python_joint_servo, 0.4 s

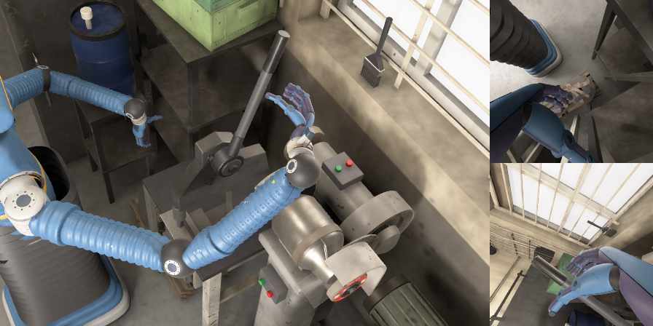R joints 96 54 -32 58 -51 79 -106, 709 -546 1725, -12 96 27, 95 20 -26, 68, tips 15 0 143, 23 83 142, 6 83 142, -10 84 137. L joints 42 45 -58 116 -133 94 70, 643 227 807, 73 15 -67, 66 13 74, 116, tips 15 27 139, 23 -111 142, 6 -111 142, -11 -111 137. Torso joints 421. Camera 23 -1347 2801, 36 48 -80, 85 -52 6
right.servo_j([1.682, 0.938, -0.561, 1.021, -0.885, 1.380, -1.856])
right.gripper.move(0.068)
right.move_thumb(0.015, 0.000, 0.143)
right.move_index(0.023, 0.083, 0.142)
right.move_middle(0.006, 0.083, 0.142)
right.move_ring(-0.010, 0.084, 0.137)
left.servo_j([0.726, 0.781, -1.017, 2.028, -2.317, 1.644, 1.220])
left.gripper.move(0.116)
left.move_thumb(0.015, 0.027, 0.139)
left.move_index(0.023, -0.111, 0.142)
left.move_middle(0.006, -0.111, 0.142)
left.move_ring(-0.011, -0.111, 0.137)
torso.move(0.421)

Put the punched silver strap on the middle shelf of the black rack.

finish()
